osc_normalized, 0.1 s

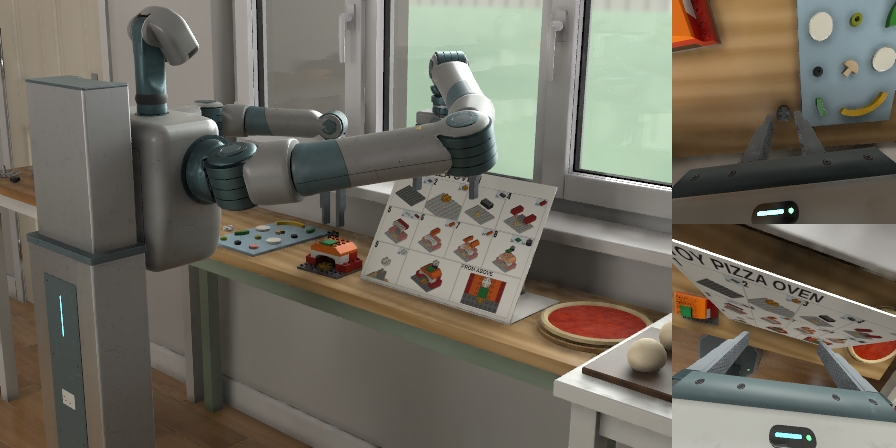R 543 -375 242, 0 0 -100, 13 -99 0, 128. L 685 99 55, 0 -1 -100, -4 100 -1, 39. Base. Camera -1018 -1534 692, 70 67 -26, 69 -72 0

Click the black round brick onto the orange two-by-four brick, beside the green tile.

[0.000, 0.000, 0.000, 0.000, 0.000, 0.000, -1.00, -0.002, -0.002, -0.031, 0.000, 0.000, 0.000, 0.39, 0.000, 0.000, 0.000]
